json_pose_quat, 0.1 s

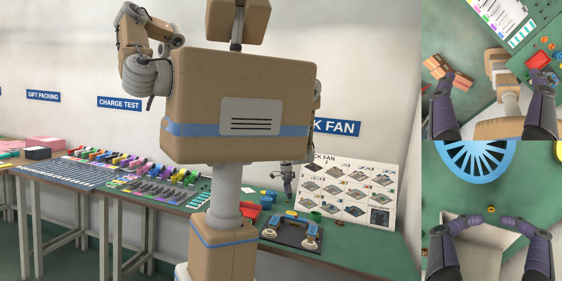R 337 -531 25, -8 -15 -98, 90 -43 -1, 24, tips 0 -20 130, 0 20 131. L 393 116 458, 0 0 -100, 0 -100 0, 126, tips 0 75 146, 0 -74 147. Base. Camera -799 399 558, 91 -38 -18, -37 -93 7
{"right": {"position": [0.337, -0.531, 0.025], "rotation": [0.043, 0.842, 0.532, -0.077], "gripper": 0.024, "thumb": [0.000, -0.020, 0.130], "index": [0.000, 0.020, 0.131]}, "left": {"position": [0.393, 0.116, 0.458], "rotation": [0.001, -1.000, 0.000, 0.000], "gripper": 0.126, "thumb": [0.000, 0.075, 0.146], "index": [0.000, -0.074, 0.147]}, "base": [0.000, 0.000, 0.000]}

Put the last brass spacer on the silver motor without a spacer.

{"right": {"position": [0.337, -0.531, 0.024], "rotation": [0.044, 0.841, 0.534, -0.073]}, "left": {"position": [0.393, 0.117, 0.458]}, "base": [0.000, 0.000, 0.001]}
